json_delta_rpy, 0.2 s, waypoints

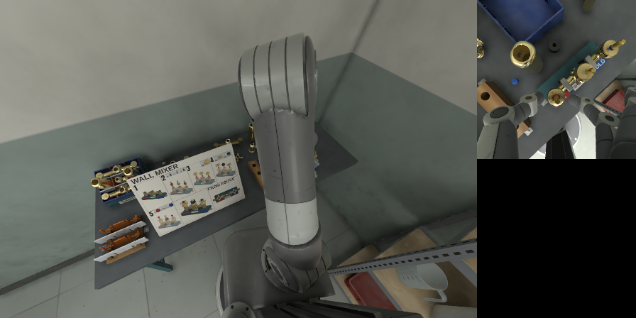R 471 -174 107, 24 -18 -95, -44 -89 5, 45, tips 0 -35 176, 30 121 160, 0 33 178, -30 121 160. Camera 13 147 819, 59 -8 -80, -13 -99 0

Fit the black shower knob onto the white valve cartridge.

{"arm": {"position": {"x": 2.8, "y": -1.3, "z": 22.9}, "rotation": {"roll": -0.5, "pitch": 0.6, "yaw": 0.0}, "thumb": {"thumb_x": 0.0, "thumb_y": -0.2, "thumb_z": -0.1}, "index": {"index_x": 0.0, "index_y": 3.3, "index_z": -2.8}, "middle": {"middle_x": 0.0, "middle_y": -0.3, "middle_z": 0.0}, "ring": {"ring_x": 0.0, "ring_y": 1.9, "ring_z": -2.0}}}
